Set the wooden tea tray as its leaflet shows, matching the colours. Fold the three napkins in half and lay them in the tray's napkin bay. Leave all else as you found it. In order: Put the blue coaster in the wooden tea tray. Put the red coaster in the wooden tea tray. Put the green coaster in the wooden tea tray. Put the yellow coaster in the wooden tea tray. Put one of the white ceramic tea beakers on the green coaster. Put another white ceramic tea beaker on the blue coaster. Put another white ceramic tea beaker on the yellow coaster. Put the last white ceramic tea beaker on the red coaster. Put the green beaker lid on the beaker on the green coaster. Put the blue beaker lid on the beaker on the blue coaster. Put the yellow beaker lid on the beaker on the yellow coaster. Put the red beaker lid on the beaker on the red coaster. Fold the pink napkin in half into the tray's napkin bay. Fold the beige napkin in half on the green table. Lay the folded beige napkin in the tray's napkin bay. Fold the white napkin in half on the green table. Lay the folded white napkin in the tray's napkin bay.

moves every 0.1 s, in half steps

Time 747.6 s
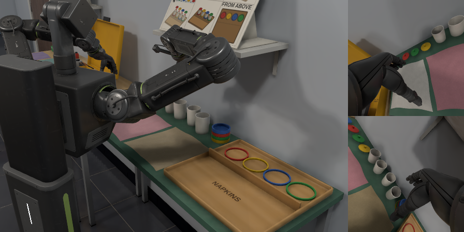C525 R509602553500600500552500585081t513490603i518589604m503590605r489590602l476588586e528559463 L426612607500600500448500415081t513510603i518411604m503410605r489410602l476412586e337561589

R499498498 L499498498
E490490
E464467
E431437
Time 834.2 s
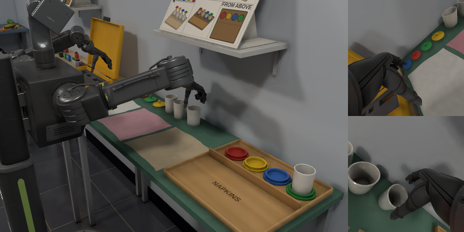C525 R521639587500600500581500558081t513492604i520588604m505587605r492533556l482533550e500578498 L409618652500600500419500441081t513510603i518411604m503410605r489410602l476412586e321602623

hold
R499498497499500502500
hold
hold
hold
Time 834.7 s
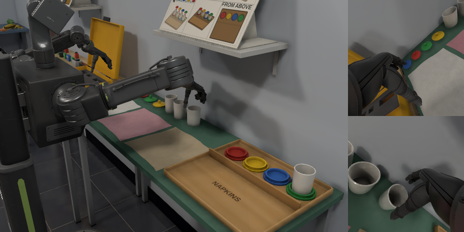C525 R521639587500600500581500558081t513492604i520588604m505587605r492533556l482533550e500578498 L408618652500600500419500441081t513510603i518411604m503410605r489410602l476412586e321602623

R499506497t499501501i500498501m500499500
R499512497
R499522497
R498526499501498498500
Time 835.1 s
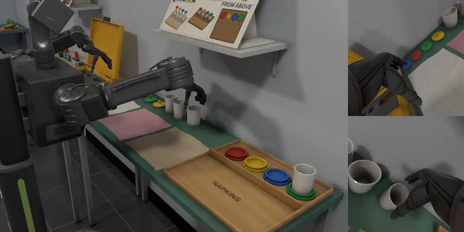C525 R521640587500600500581500558081t513493604i520586605m505587605r492533556l482533550e500579498 L408618652500600500419500441081t513510603i518411604m503410605r489410602l476412586e321602623

R498530499
R498530499e500512511
R498528499e499508508
R499524497
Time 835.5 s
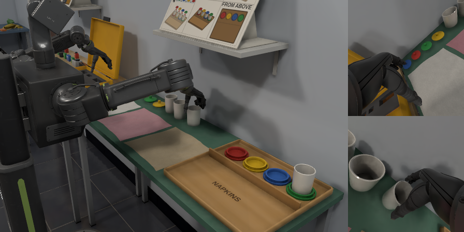C525 R520646587500600500581500559081t512493604i520586605m505587605r492533556l482533550e500581499 L409619652500600500419500441081t513510603i518411604m503410605r489410602l476412586e321602623

hold
R499508497
hold
hold
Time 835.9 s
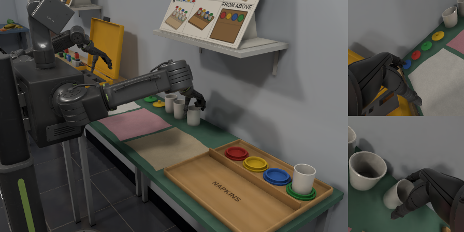C525 R520648587500600500581500559081t512493604i520586605m505587605r492533556l482533550e500582500 L409618652500600500419500441081t513510603i518411604m503410605r489410602l476412586e321602623

hold
Rt500504500i500499500m500498500
Rt500506500i500496500m500496500
Rm500496500
Rt500505500i500496500m500495500
Rt500505500i500496500m500495500
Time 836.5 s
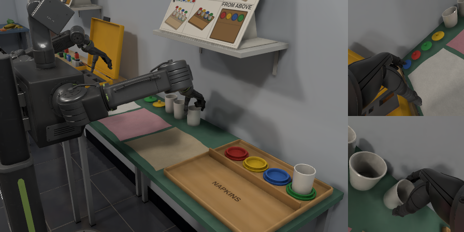C525 R520648587500600500581500559070t513499604i520581606m505582605r492533556l482533550e500582500 L409618652500600500419500441081t513510603i518411604m503410605r489410602l476412586e321602623

Rt500506500i500496500m500495500
Rt500506500i500496500m500495500
Rt500505500i500496500m500495500
Rt500505500i500496500m500495500
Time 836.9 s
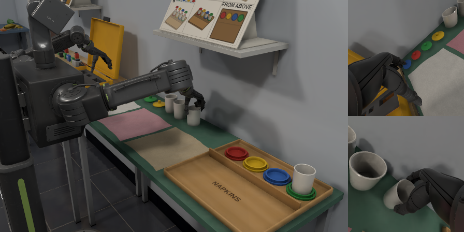C525 R520648587500600500581500559058t513505604i520576606m505576605r492533556l482533550e500582500 L409618652500600500419500441081t513510603i518411604m503410605r489410602l476412586e321602623

Rt500500501i500496500m500495500
Rt500499500i500501500m500501500
Rt500506500i500499500m500498500r500500499
Rt501514499i500497500m500496499r500500497l500500498
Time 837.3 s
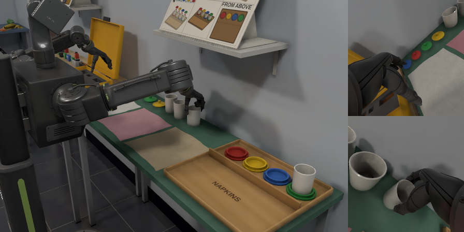C525 R520648587500600500581500559058t513505605i520575606m505575606r492533556l482533550e500582500 L409618652500600500419500441081t513510603i518411604m503410605r489410602l476412586e321602623

Rt501517499i500493500m500492499
Rm500491499
Rt500515499i499492500m500490499r500500498l501500498
Rr500500498
Rm500491499r500500498l501500498
Rr500500498l500500498
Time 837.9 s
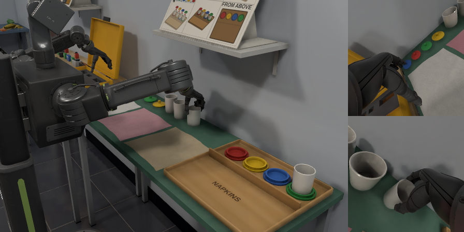C525 R520648587500600500581500559054t513507605i520574605m505574605r492533551l483533546e500582500 L409618652500600500419500441081t513510603i518411604m503410605r489410602l476412586e321602623

hold
Rr500500498l500500498
hold
hold
Rr500501498l500501499
R502498496
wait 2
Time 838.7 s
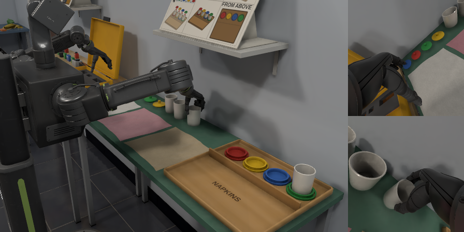C525 R520648587500600500581500559054t513507605i520574605m505574605r492534548l482534543e500582500 L408618652500600500419500441081t513510603i518411604m503410605r489410602l476412586e321602623

hold
hold
R499488497
R499476497
R499464497
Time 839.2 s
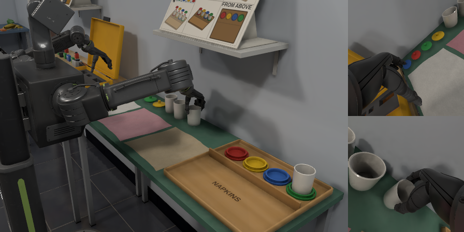C525 R521647587500600500581500559054t513507605i520574605m505574605r492534548l482534543e500581499 L409619652500600500419500441081t513510603i518411604m503410605r489410602l476412586e321602623

R499456497
R501454494
R504456491500502500500
R509464480
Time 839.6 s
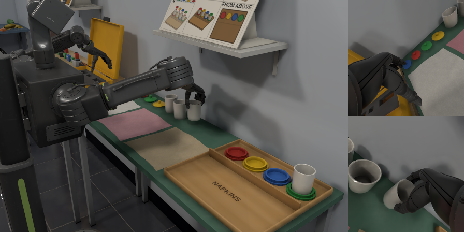C525 R521640587500600500581500559054t513507605i520574605m505574605r492534548l482534543e500578498 L408618652500600500419500441081t513510603i518411604m503410605r489410602l476412586e321602623

R517472466
R530482446e508488451
R541490426
R549496414
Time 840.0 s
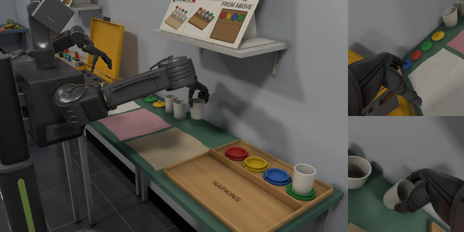C525 R524637581500600500581500558054t513507605i520574605m505574605r492534548l482534543e501576491 L409619652500600500419500441081t513510603i518411604m503410605r489410602l476412586e321602623

R551496409
R553498405
R553498405e505506419
R555498404e501506419
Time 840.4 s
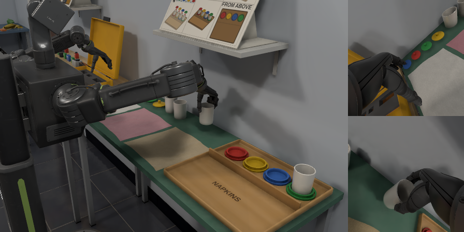C525 R533636565500600500581500558054t513507605i520574605m505574605r492534548l482534543e503578477 L409618652500600500419500441081t513510603i518411604m503410605r489410602l476412586e321602623

R553498405e498508420
R553498405e496512424
R553500405e494516425
R553500405e491514431
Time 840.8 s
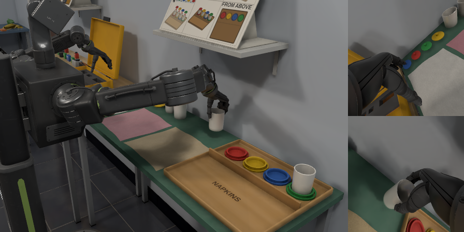C525 R541636552500600500581500558054t513507605i520574605m505574605r492534548l482534543e502579465 L409618652500600500419500441081t513510603i518411604m503410605r489410602l476412586e321602623

R555498404e488512433
R554498406
R554498406
R553498405
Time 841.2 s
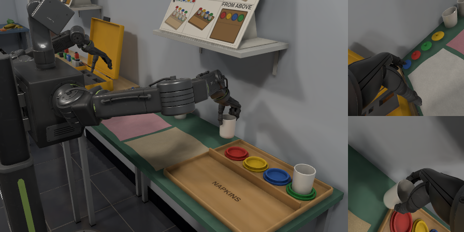C525 R551636536500600500581500558054t513507605i520574605m505574605r492534548l482534543e500582454 L409618652500600500419500441081t513510603i518411604m503410605r489410602l476412586e321602623

R553498405
R553498405
R553498405
R553498405e486514463
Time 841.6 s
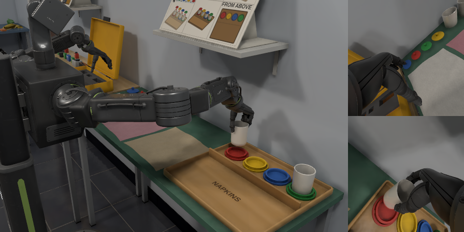C525 R560636521500600500581500558054t513507605i520574605m505574605r492534548l482534543e498585445 L409618651500600500419500441081t513510603i518411604m503410605r489410602l476412586e321602623

R553498405e486510468
R553498405e488510473
R554498406e490512478
R554498408e492512483
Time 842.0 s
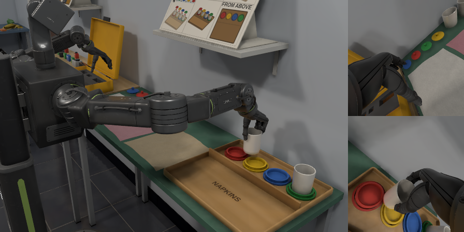C525 R568637506500600500581500558054t513507605i520574605m505574605r492534548l482534543e495587440 L409618651500600500419500441081t513510603i518411604m503410605r489410602l476412586e321602623

R554498406e494510489
R552498407
R551498409
R546496415
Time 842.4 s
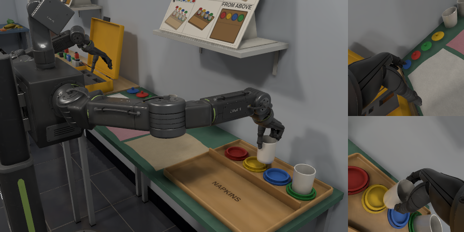C525 R577636491500600501581500558054t513507605i520574605m505574605r492534548l482534543e495589439 L409618651500600500419500441081t513510603i518411604m503410605r489410602l476412586e321602623

R542500425
R531504444
R520512461
R509516480
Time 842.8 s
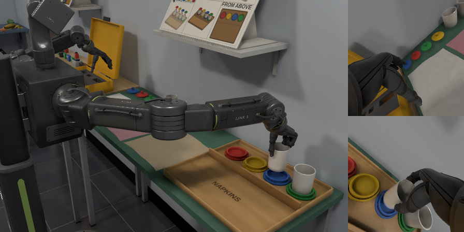C525 R583637481500600501581500558054t513507605i520574605m505574605r492534548l482534543e496590440 L409618651500600500419500441081t513510603i518411604m503410605r489410602l476412586e321602623

R502520490
R499516497
hold
R498502499
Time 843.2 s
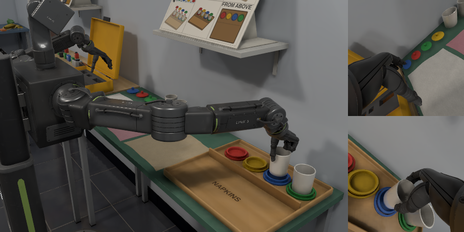C525 R584640480500600500581500558054t513507605i520574605m505574605r492534548l482534543e496592440 L409618651500600500419500441081t513510603i518411604m503410605r489410602l476412586e321602623

hold
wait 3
R497496503
hold
hold
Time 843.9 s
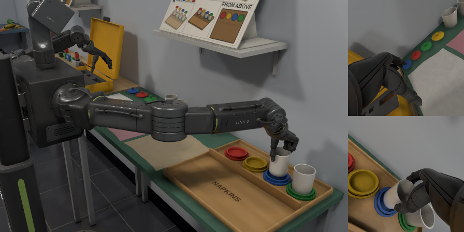C525 R584641480500600500581500558054t513507605i520574605m505574605r492534548l482534543e496592440 L409618651500600500419500441081t513510603i518411604m503410605r489410602l476412586e321602623

hold
hold
R498502499
R498508499
R498512499
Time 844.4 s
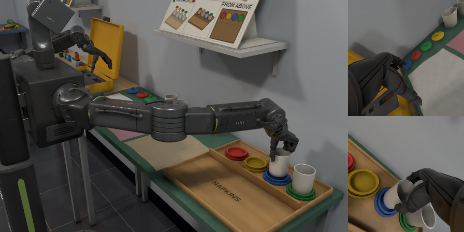C525 R584641480500600500581500558054t513507605i520574605m505574605r492534548l482534543e496592440 L409618651500600500419500441081t513510603i518411604m503410605r489410602l476412586e321602623

R498512499500498500500
R496512498
R496512498
R496512498
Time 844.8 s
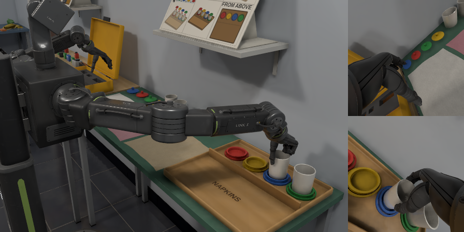C525 R584643480500600500581500559054t513507605i520574605m505574605r492534548l482534543e496593440 L409618651500600500419500441081t513510603i518411604m503410605r489410602l476412586e321602623

R498512499
hold
hold
R498500499
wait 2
Rt500508500i500496500m500496500r500501500
Rt500501500i500500501m500500501r500500499
Rt500499500i500501500m500501500r500499500
Rt500499500i500502500m500502500r500499500
